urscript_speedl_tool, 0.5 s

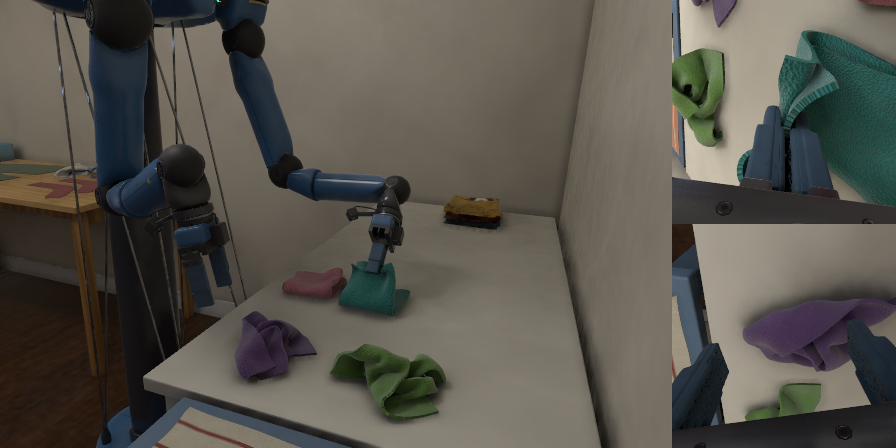R -209 353 783, 23 97 -9, 8 7 99, 94. L 96 402 1013, -26 70 -67, 25 72 65, 8. Base. Camera 1287, 1 28 96, 100 -2 0

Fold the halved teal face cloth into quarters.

speedl(in_tool([0.000, 0.000, 0.000, 0.00, 0.00, 0.00]), a=5) # right
rq_move(0) # right
speedl(in_tool([-0.002, 0.063, -0.002, 0.36, -0.02, 0.01]), a=5) # left
rq_move(239) # left
set_base([0.000, 0.000, 0.000])
